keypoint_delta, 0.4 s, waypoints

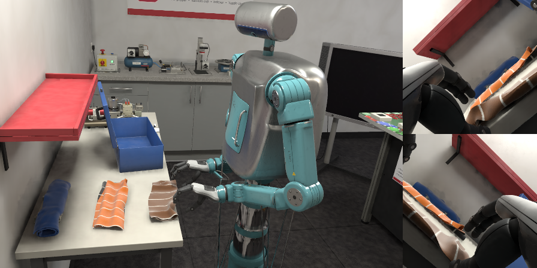R -48 732 1285, -69 70 -18, -67 -72 -18, 50, tips 15 15 124, 21 79 126, 4 79 126. L -25 731 1108, -71 70 -9, 69 72 9, 50, tips 15 -15 124, 21 -79 125, 4 -80 126. Base. Camera 768, 2 37 93, 100 -6 0

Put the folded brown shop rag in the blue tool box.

R496523497498497499504503500t500500500i500500500 L490509498502503501496496500t500501500i500500500
